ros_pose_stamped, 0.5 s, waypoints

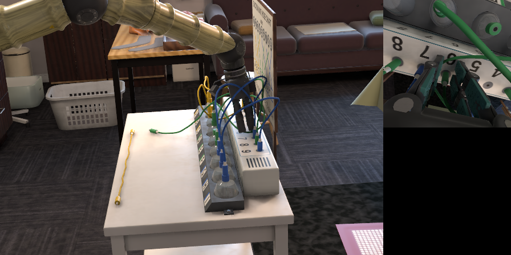R 1003 -237 904, 15 -4 -99, 30 95 0, 25. Base. Camera 303 -1840 1515, 30 90 -33, 94 -33 -6
pose: {position: {x: 1.0026, y: -0.2366, z: 0.9043}, orientation: {x: 0.153, y: 0.985, z: -0.010, w: 0.080}}
gripper: {position: 0.0247}
base: {forward: 0.0000, left: 0.0000, turn_left: 0.000}

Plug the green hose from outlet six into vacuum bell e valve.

pose: {position: {x: 0.9925, y: -0.2329, z: 0.9272}, orientation: {x: 0.154, y: 0.985, z: -0.011, w: 0.079}}
